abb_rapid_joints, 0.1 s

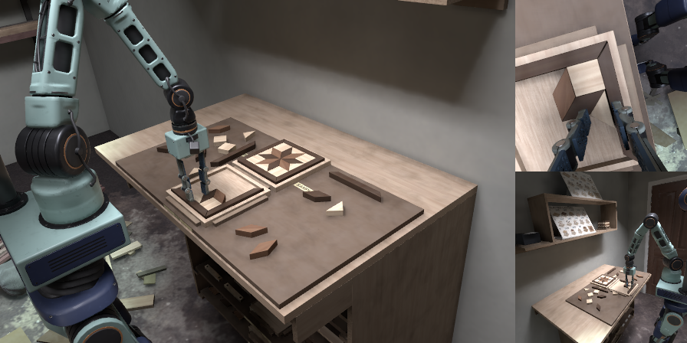R joints -37 25 -31 136 30 25 72, 354 50 63, 0 -1 -100, -100 2 0, 36. Torso joints 439. Base. Camera -132 -950 736, 49 71 -50, 78 -61 -10
MoveAbsJ [-37.1,25.2,-30.8,136.0,29.6,25.3,72.4], vmax, fine, tool0;
g_MoveTo 36.0;
Set_torso [439.1];
Set_base [0.0,0.0,0.0];

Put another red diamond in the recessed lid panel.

MoveAbsJ [-37.4,24.9,-31.2,136.0,29.2,25.6,72.7], vmax, fine, tool0;
g_MoveTo 45.0;
Set_base [0.1,0.1,0.0];
